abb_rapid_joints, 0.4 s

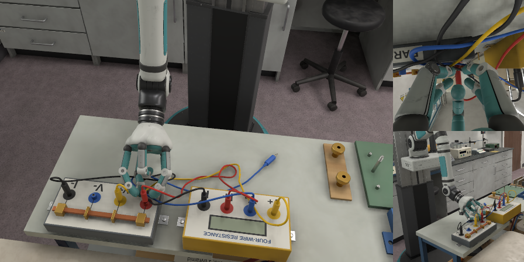R joints 3 61 111 -21 -55 -25, 694 42 73, 84 25 -47, 26 57 78, 27, tips 0 -23 145, 25 -8 147, 12 17 146, 12 -17 93, -19 -6 146. Torso joints 786. Base. Camera 1047 287 739, -63 -22 -75, -34 94 1
MoveAbsJ [3.0,61.3,111.0,-21.4,-54.8,-24.9], vmax, fine, tool0;
g_MoveTo 27.4;
Set_thumb [0.0,-23.2,145.0];
Set_index [24.7,-8.4,146.8];
Set_middle [12.2,16.9,146.5];
Set_ring [12.1,-17.3,93.4];
Set_little [-18.6,-5.7,146.0];
Set_torso [786.1];
Set_base [0.0,0.0,0.0];

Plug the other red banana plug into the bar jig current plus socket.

MoveAbsJ [1.5,58.0,112.8,-17.4,-51.9,-30.1], vmax, fine, tool0;
g_MoveTo 29.5;
Set_thumb [0.0,-26.4,146.2];
Set_index [24.9,-8.6,146.9];
Set_middle [12.0,16.8,146.5];
Set_ring [12.1,-17.4,93.1];
Set_little [-20.4,-6.0,146.8];
Set_base [-0.2,0.0,0.0];
